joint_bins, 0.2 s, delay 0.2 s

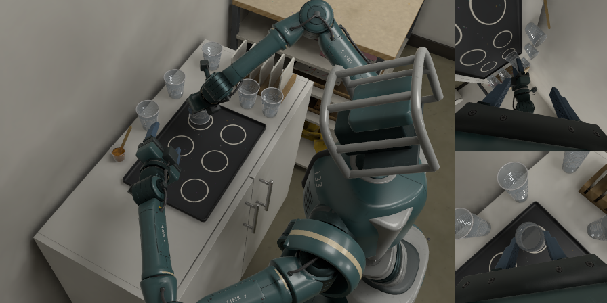R joints 120 22 -127 97 -95 69 103, 553 -155 875, 43 -26 -86, -50 -86 1, 50. L joints 92 58 -89 109 -54 25 90, 515 78 995, 39 -87 -31, 64 1 77, 80. Torso joints 264. Base. Camera 26 707 2002, 27 -54 -80, -88 -48 3

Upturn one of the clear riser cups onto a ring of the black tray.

126 128 129 127 127 129 128 176 128 128 128 128 128 128 128 185 128 128 128 128
